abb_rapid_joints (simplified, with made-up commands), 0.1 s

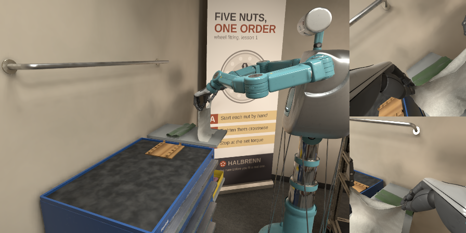R joints 88 32 -101 88 51 -33 89, 594 -47 1167, 9 53 -84, 99 1 12, 0, tips 14 44 125, 22 50 125, 7 52 127. L joints 75 40 -77 93 46 -62 61, 591 173 1155, 11 -14 -98, -99 -1 -11, 0, tips 16 -40 125, 23 -52 126, 4 -44 123. Torso joints 490. Base. Camera 181 1424 1439, 40 -88 -24, -91 -42 -1
T_ROB_R: MoveAbsJ [88.5,31.8,-100.6,88.1,50.6,-32.9,89.0], v10, fine, tool0;
T_ROB_R: g_MoveTo 0.0;
T_ROB_R: Set_thumb [14.1,44.2,124.9];
T_ROB_R: Set_index [22.3,49.7,125.5];
T_ROB_R: Set_middle [7.0,52.1,127.1];
T_ROB_L: MoveAbsJ [74.7,40.1,-76.5,92.9,45.6,-61.7,61.1], v10, fine, tool0;
T_ROB_L: g_MoveTo 0.0;
T_ROB_L: Set_thumb [15.6,-40.4,124.9];
T_ROB_L: Set_index [22.5,-52.0,126.2];
T_ROB_L: Set_middle [3.9,-44.2,122.9];
Set_torso [490.4];
Set_base [0.0,0.0,0.0];

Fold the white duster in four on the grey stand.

T_ROB_R: MoveAbsJ [87.3,30.1,-101.0,83.9,51.7,-30.7,87.1], v200, fine, tool0;
T_ROB_R: Set_thumb [18.4,73.4,111.5];
T_ROB_R: Set_index [18.4,29.9,115.5];
T_ROB_R: Set_middle [4.8,40.7,120.6];
T_ROB_L: MoveAbsJ [73.9,38.6,-76.8,89.4,44.7,-59.3,60.1], v150, fine, tool0;
T_ROB_L: Set_thumb [18.2,-69.7,111.6];
T_ROB_L: Set_index [18.4,-30.0,115.9];
T_ROB_L: Set_middle [4.7,-39.7,120.5];
